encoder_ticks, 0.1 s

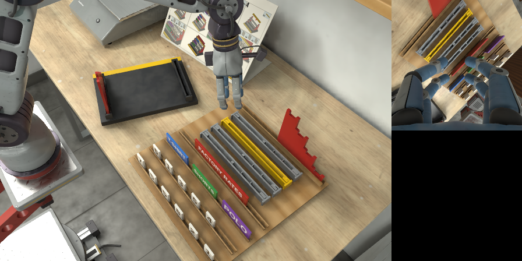R joints 29 21 92 -15 61 113, 763 -331 243, -1 -26 -97, -70 -68 19, 30, tips 19 -23 147, 18 23 146, -18 23 146, -18 -23 147. Torso joints 413. Base. Camera 332 -745 900, 36 47 -80, 79 -61 0
2374,2289,3090,1872,2743,3332,30,19,-23,147,18,23,146,-18,23,146,-18,-23,147,413,0,0,2048

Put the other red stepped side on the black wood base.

2382,2338,3020,1864,2754,3431,30,19,-23,147,18,23,146,-18,23,146,-18,-23,147,413,0,0,2048
